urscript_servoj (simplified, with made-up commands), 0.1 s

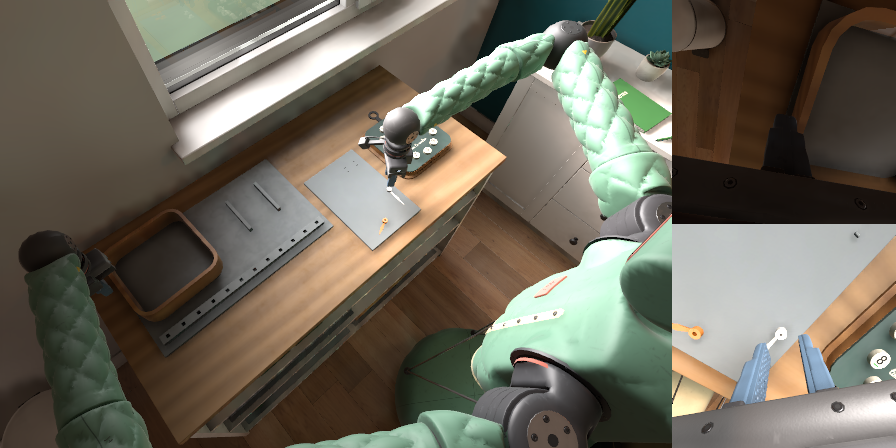R joints 95 46 -97 124 -90 86 30, 624 -131 70, 0 -1 -100, 73 -68 1, 31. L joints 100 57 -105 71 -83 85 11, 894 603 92, 0 0 -100, -3 -100 0, 0. Torso joints 524. Base. Camera 302 452 968, 32 -36 -88, -73 -69 1
right: servoj([1.6547, 0.8095, -1.6868, 2.1633, -1.5641, 1.4965, 0.5251])
right: rq_move(184)
left: servoj([1.7515, 0.9964, -1.8358, 1.2407, -1.4448, 1.4891, 0.1925])
left: rq_move(255)
set_torso([0.524])
set_base([0.000, 0.000, 0.0000])

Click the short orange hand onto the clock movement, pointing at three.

right: servoj([1.6298, 0.7542, -1.6850, 2.2066, -1.5928, 1.4824, 0.2508])
left: servoj([1.7422, 0.9969, -1.8379, 1.2423, -1.4465, 1.4776, 0.1935])
set_torso([0.533])
set_base([0.000, 0.000, 0.0002])
